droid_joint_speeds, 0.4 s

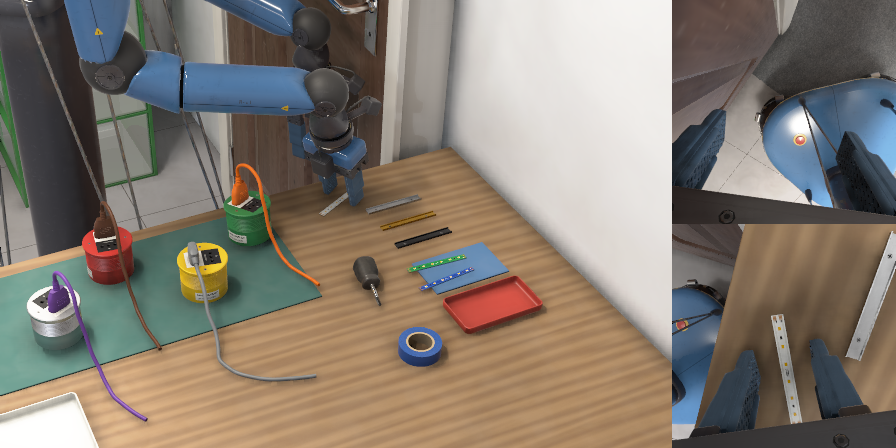R joints -17 -2 88 12 -77 128, 429 -65 798, 10 24 -97, 92 -39 0, 44. L joints -13 -16 93 1 -72 169, 328 154 746, 8 -4 -100, -41 -91 0, 94. Torso joints 772. Camera 757 -1558 1898, -18 77 -61, 97 24 2

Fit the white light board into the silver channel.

[0.00, 0.01, -0.05, 0.00, 0.03, 0.00, 0.66, 0.00, 0.00, 0.00, 0.00, 0.00, 0.00, 0.00, 0.000]
